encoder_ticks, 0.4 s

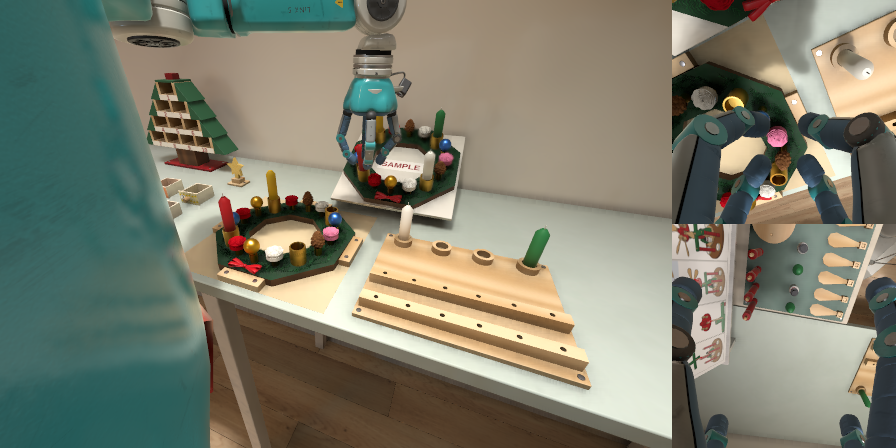R joints 101 56 -72 75 -74 104 133, 520 -255 407, 0 0 -100, 0 100 0, 126, tips 0 -73 123, 72 0 123, 0 72 123, -72 0 123. L joints 40 74 -38 96 -99 91 -8, 440 454 157, -1 0 -100, 82 -57 -1, 31, tips 0 22 123, 22 0 123, 0 -22 123, -22 0 123. Torso joints 555. Base. Head 57 31. Camera 126 75 315, 47 72 -51, 83 -55 0
3194,2681,1224,2897,1204,3233,3558,126,0,-73,123,72,0,123,0,72,123,-72,0,123,2504,2891,1610,3145,923,3086,1959,31,0,22,123,22,0,123,0,-22,123,-22,0,123,555,0,0,2048,2692,2400

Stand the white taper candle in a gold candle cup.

3194,2680,1224,2897,1204,3233,3558,126,0,-73,123,72,0,123,0,72,123,-72,0,123,2598,2768,1552,3091,874,3117,1896,31,0,22,123,21,0,123,0,-22,123,-22,0,123,555,0,0,2048,2691,2400
